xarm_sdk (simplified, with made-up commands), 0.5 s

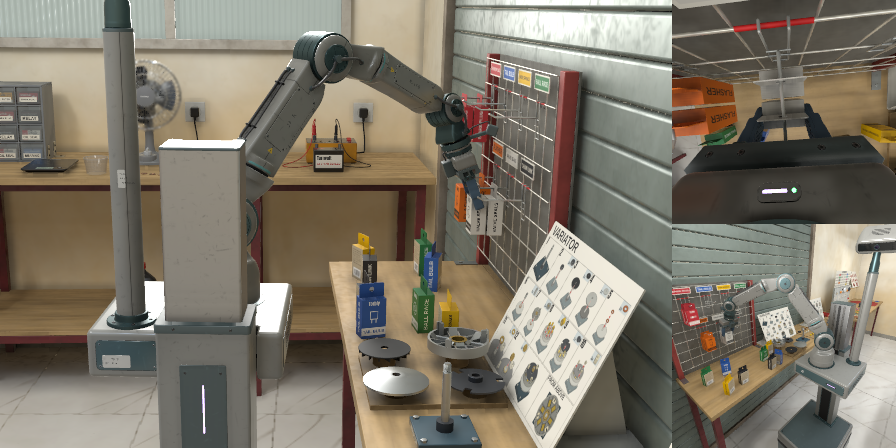R 384 -539 240, 2 -36 -93, -100 -7 0, 53. Base. Camera -1588 -234 674, 97 1 -24, 1 -100 1
arm.set_servo_cartesian([383.9, -538.6, 240.1, 179.9, -21.2, -86.0])
arm.set_gripper_position(410)
base.move(0.0, 0.0, 0.0)

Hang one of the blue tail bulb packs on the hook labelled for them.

arm.set_servo_cartesian([383.9, -538.4, 240.3, 180.0, -21.2, -86.0])
arm.set_gripper_position(665)
